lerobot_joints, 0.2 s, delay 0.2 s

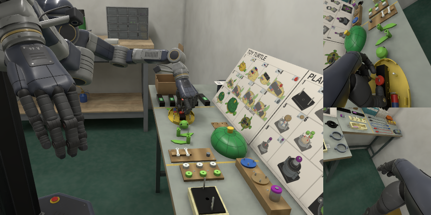R joints -31 81 55 105 -65 -97 -35, 494 -316 245, 0 0 -100, 89 -45 0, 96, tips 15 -12 123, 21 106 124, 4 106 125, -13 107 122, -28 104 102. L joints 61 66 -76 71 89 -68 -48, 556 312 29, 0 0 -100, -65 76 0, 18, tips 17 -24 107, 17 -70 108, 6 -44 73, -10 -40 65, -22 -39 57. Torso joints 495. Camera 755 -599 436, -28 88 -38, 95 32 3
{"right_j1.pos": -31.5, "right_j2.pos": 80.9, "right_j3.pos": 55.1, "right_j4.pos": 105.4, "right_j5.pos": -64.8, "right_j6.pos": -96.7, "right_j7.pos": -34.6, "right_grip.pos": 100, "right_thumb_x.pos": 15.0, "right_thumb_y.pos": -12.0, "right_thumb_z.pos": 123.1, "right_index_x.pos": 21.1, "right_index_y.pos": 105.6, "right_index_z.pos": 124.2, "right_middle_x.pos": 4.0, "right_middle_y.pos": 106.3, "right_middle_z.pos": 125.3, "right_ring_x.pos": -12.5, "right_ring_y.pos": 106.7, "right_ring_z.pos": 121.6, "right_little_x.pos": -28.1, "right_little_y.pos": 104.4, "right_little_z.pos": 102.2, "left_j1.pos": 60.7, "left_j2.pos": 65.5, "left_j3.pos": -76.0, "left_j4.pos": 70.8, "left_j5.pos": 88.7, "left_j6.pos": -67.7, "left_j7.pos": -47.6, "left_grip.pos": 18, "left_thumb_x.pos": 16.9, "left_thumb_y.pos": -24.2, "left_thumb_z.pos": 106.6, "left_index_x.pos": 16.8, "left_index_y.pos": -70.1, "left_index_z.pos": 108.3, "left_middle_x.pos": 6.0, "left_middle_y.pos": -43.7, "left_middle_z.pos": 73.2, "left_ring_x.pos": -10.1, "left_ring_y.pos": -40.2, "left_ring_z.pos": 64.6, "left_little_x.pos": -21.9, "left_little_y.pos": -39.4, "left_little_z.pos": 56.8, "t1.pos": 495.2}

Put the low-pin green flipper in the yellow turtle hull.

{"right_j1.pos": -31.5, "right_j2.pos": 80.9, "right_j3.pos": 55.1, "right_j4.pos": 105.4, "right_j5.pos": -64.9, "right_j6.pos": -96.7, "right_j7.pos": -34.6, "right_grip.pos": 100, "right_thumb_x.pos": 14.9, "right_thumb_y.pos": -12.0, "right_thumb_z.pos": 123.1, "right_index_x.pos": 21.1, "right_index_y.pos": 105.6, "right_index_z.pos": 124.3, "right_middle_x.pos": 3.9, "right_middle_y.pos": 106.3, "right_middle_z.pos": 125.3, "right_ring_x.pos": -12.6, "right_ring_y.pos": 106.7, "right_ring_z.pos": 121.6, "right_little_x.pos": -28.2, "right_little_y.pos": 104.3, "right_little_z.pos": 102.2, "left_j1.pos": 61.0, "left_j2.pos": 68.5, "left_j3.pos": -75.5, "left_j4.pos": 72.2, "left_j5.pos": 90.5, "left_j6.pos": -69.2, "left_j7.pos": -45.6, "left_grip.pos": 19, "left_thumb_x.pos": 16.9, "left_thumb_y.pos": -24.3, "left_thumb_z.pos": 106.6, "left_index_x.pos": 16.7, "left_index_y.pos": -69.4, "left_index_z.pos": 108.5, "left_middle_x.pos": 6.0, "left_middle_y.pos": -43.6, "left_middle_z.pos": 74.0, "left_ring_x.pos": -10.1, "left_ring_y.pos": -40.2, "left_ring_z.pos": 65.6, "left_little_x.pos": -21.8, "left_little_y.pos": -39.4, "left_little_z.pos": 59.1, "t1.pos": 495.0}
